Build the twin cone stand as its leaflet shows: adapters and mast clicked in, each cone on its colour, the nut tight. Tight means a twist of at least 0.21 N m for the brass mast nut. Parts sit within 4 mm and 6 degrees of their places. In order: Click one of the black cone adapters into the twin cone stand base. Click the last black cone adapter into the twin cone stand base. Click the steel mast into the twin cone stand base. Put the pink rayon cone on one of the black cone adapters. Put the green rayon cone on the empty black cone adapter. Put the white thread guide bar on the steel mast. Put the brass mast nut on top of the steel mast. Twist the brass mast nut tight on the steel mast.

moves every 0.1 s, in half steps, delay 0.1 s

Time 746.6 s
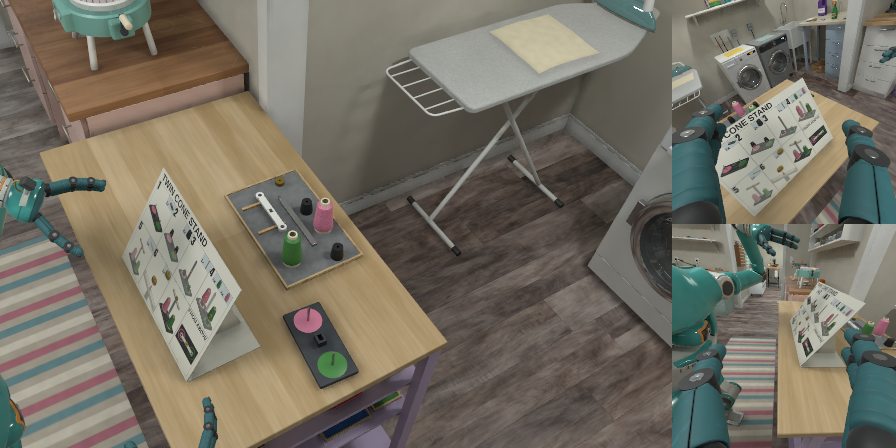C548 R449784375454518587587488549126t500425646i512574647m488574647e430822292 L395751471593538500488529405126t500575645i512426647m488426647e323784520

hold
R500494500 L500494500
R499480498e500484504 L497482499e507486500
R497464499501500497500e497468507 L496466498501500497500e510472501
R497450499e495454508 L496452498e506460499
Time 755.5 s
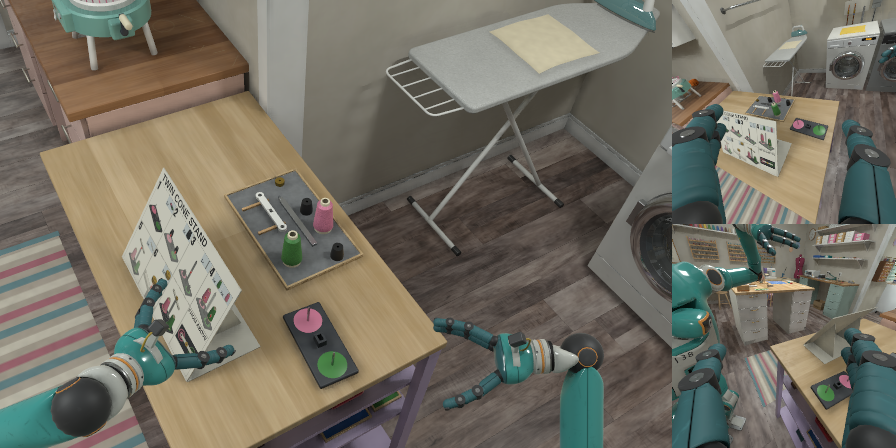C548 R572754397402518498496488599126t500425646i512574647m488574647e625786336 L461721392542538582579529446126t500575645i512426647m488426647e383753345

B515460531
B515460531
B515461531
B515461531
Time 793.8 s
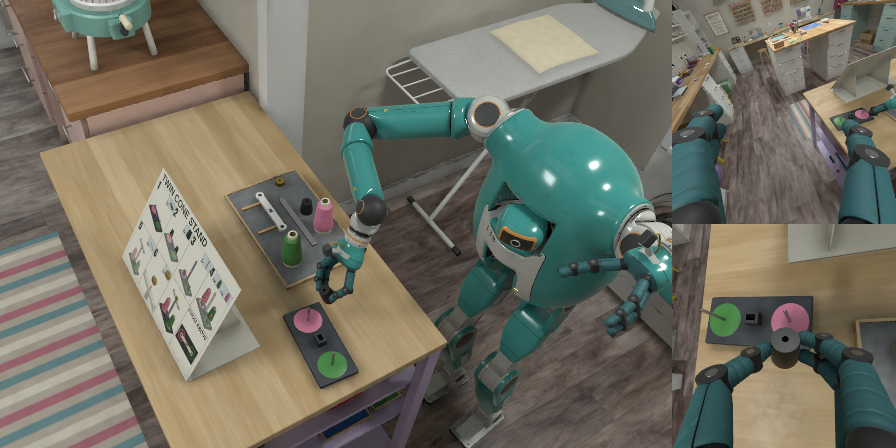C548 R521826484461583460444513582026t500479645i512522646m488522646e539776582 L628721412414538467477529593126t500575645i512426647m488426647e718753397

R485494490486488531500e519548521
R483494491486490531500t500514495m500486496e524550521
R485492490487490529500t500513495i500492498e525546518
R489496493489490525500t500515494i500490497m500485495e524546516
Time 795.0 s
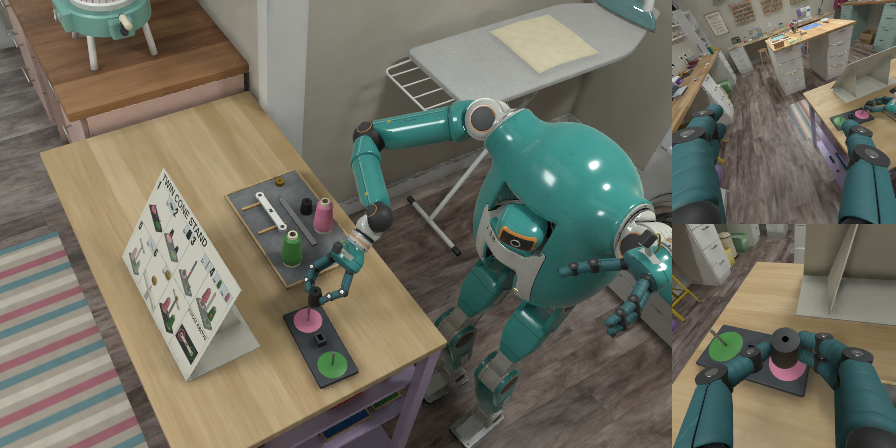C548 R514823480440556442430499572026t500479645i512522646m488522647e547793588 L628721412414538467477529593126t500575645i512426647m488426647e718753397

R485510486507500503500
R489512490505502501500
R495514496
R500518500
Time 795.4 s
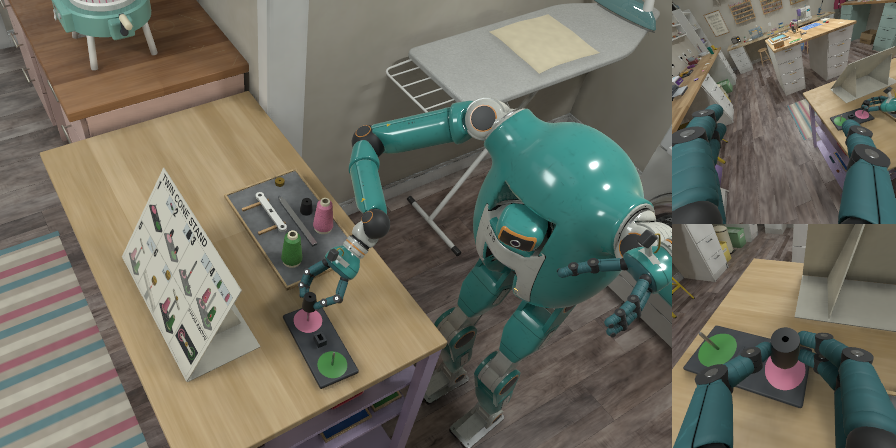C548 R511825478439557445431495572026t500479645i512522646m488522647e546793584 L628721412414538467477529593126t500575645i512426647m488426647e718753397

R501520502
R500524500
R500528500
R500530500
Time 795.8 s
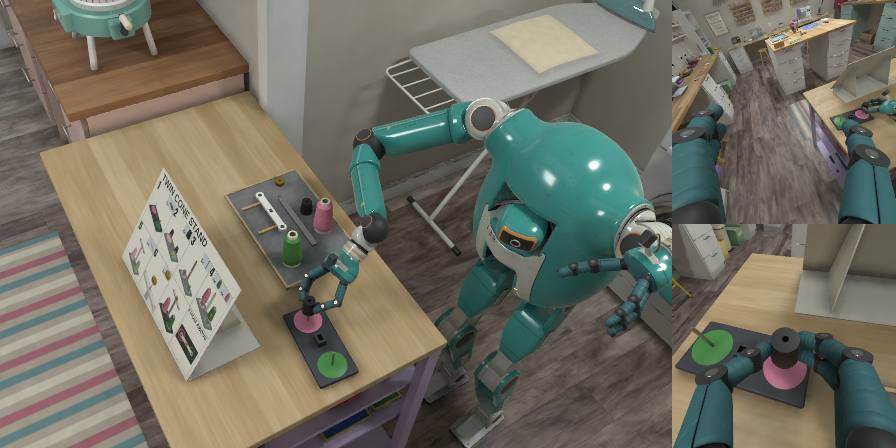C548 R511829478439558446431495572026t500479645i512522646m488522647e548795584 L628721412414538467477529593126t500575645i512426647m488426647e718753397

R500530500
R500530500e521530499
R502532499t500514495i500491498m500485495
R500538500500498500500t500516494i500490497m500484494
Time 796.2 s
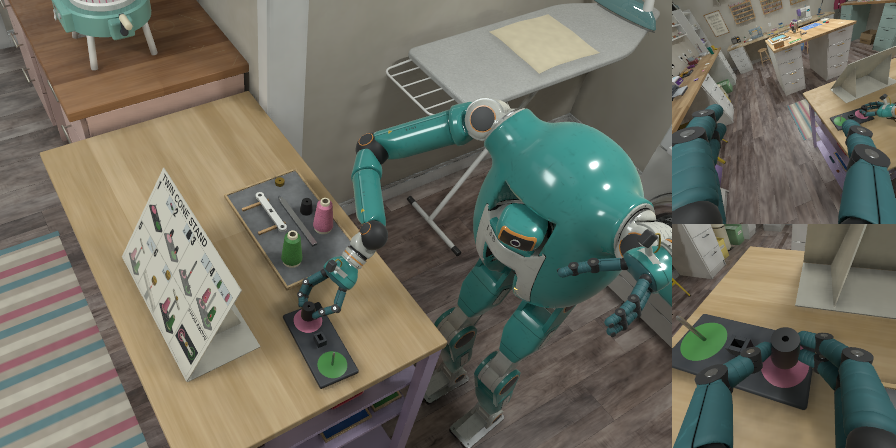C548 R511835478439557446431495572026t500479645i512522646m488522647e550800584 L628721412414538467477529593126t500575645i512426647m488426647e718753397

R500540500t500518493i500488497m500482494
R500538500502500499500t500519492i500487496m500481493
R500528500
hold
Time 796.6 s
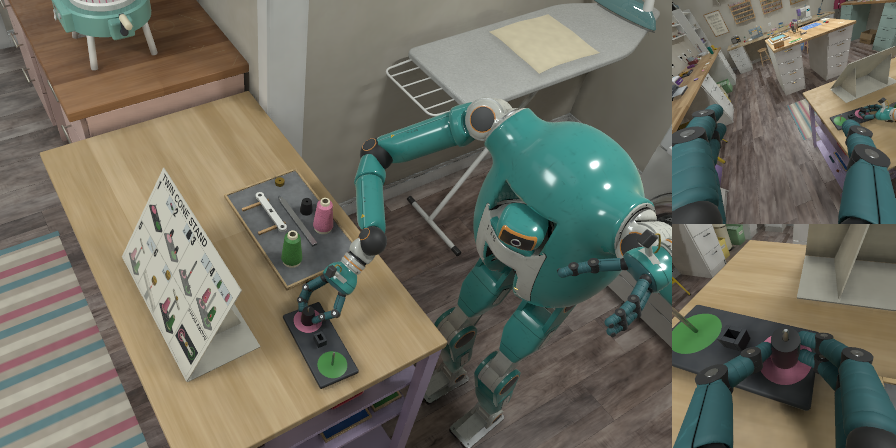C548 R511841478439556445430494572025t500479644i512522646m488522646e553803584 L628721412414538467477529593126t500575645i512426647m488426647e718753397

R500518500
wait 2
R500506500502500499500
R500496500500500500500
R500496500
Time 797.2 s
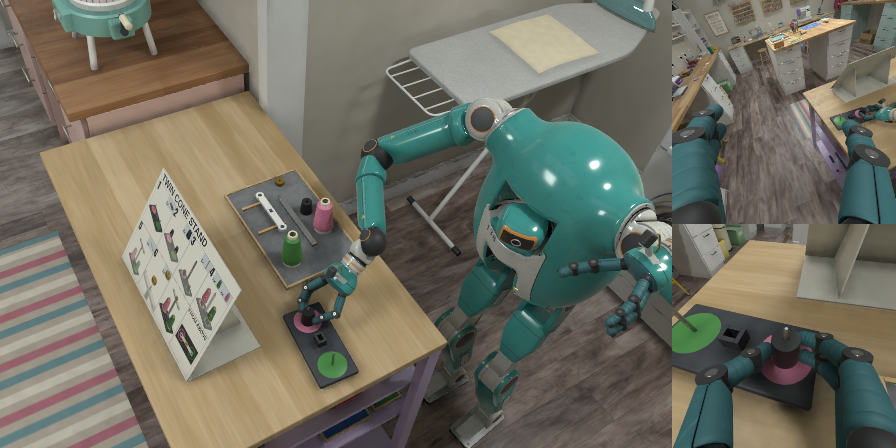C548 R511841478438556445431494572025t500480644i512522646m488522646e553804584 L628721412414538467477529593126t500575645i512426647m488426647e718753397

R500496500
Rt500513496i500491498m500485496
hold
Rt500516494i500489497m500484495
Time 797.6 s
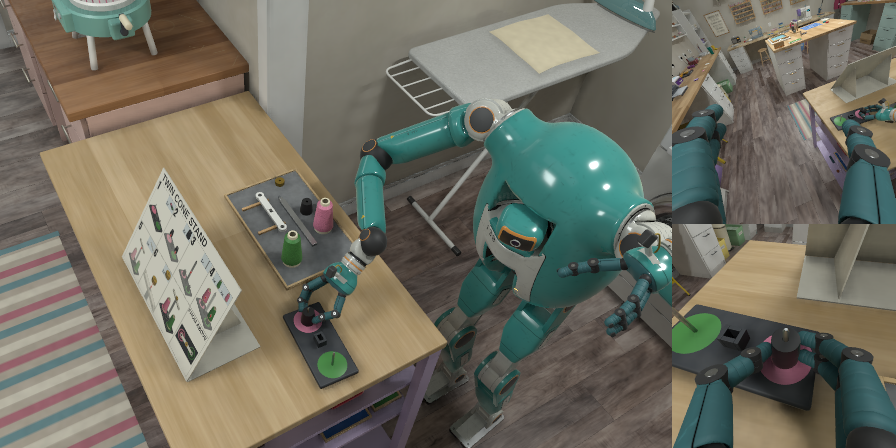C548 R511840478438556445431494572026t500479644i512522646m488522646e553804584 L628721412414538467477529593126t500575645i512426647m488426647e718753397

Rt500518493i500488496m500482494
Rt500515494i500490497m500486495
R499500498t500505499i500497500m500495499
R499502498t500499500i500501500m500501500
Rt500498500i500502500m500502500
Rt500497500i500503500m500503500
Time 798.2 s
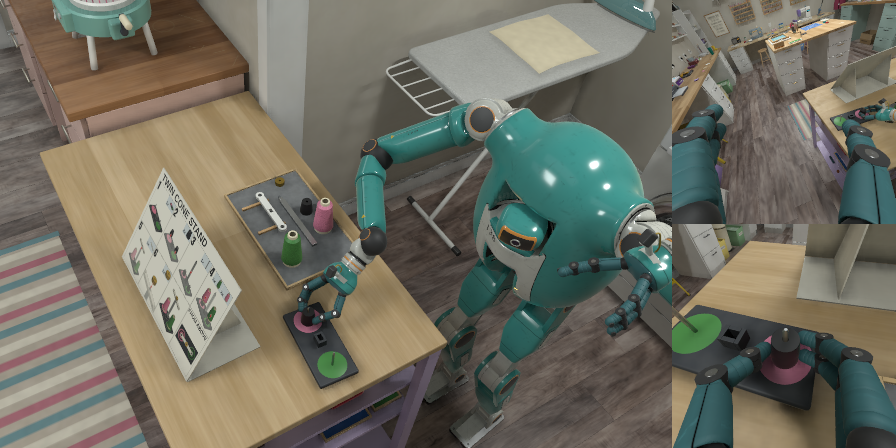C548 R511840478438556445431494572029t500477645i512523647m488524647e553804584 L628721412414538467477529593126t500575645i512426647m488426647e718753397

Ri500503500
Rt500498500i500502500m500502500
Rm500501500
Rt500498500
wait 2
R501494502t500499500
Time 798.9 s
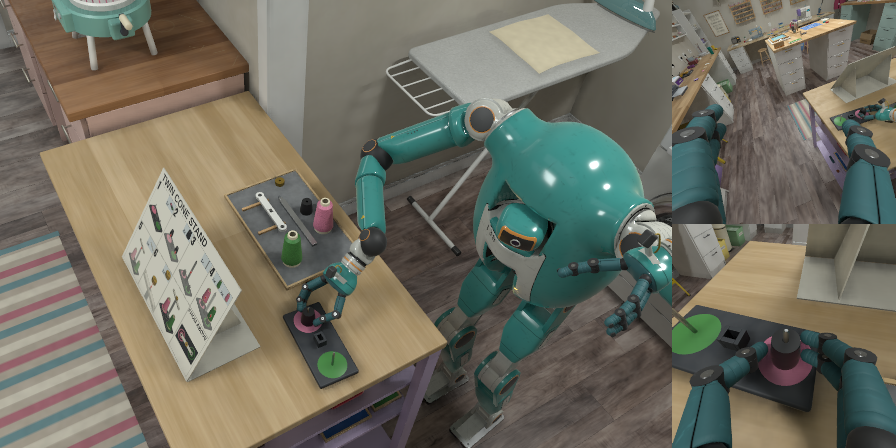C548 R511840478438556445431494572036t500473645i512526647m488526647e553804584 L628721412414538467477529593126t500575645i512426647m488426647e718753397

R501482502t500499500i500501500
R502464508502500499500e485478506
R507448517503502498500t500499500i500502500m500501500e479468512
R514434531507504496500i500501500e477460520
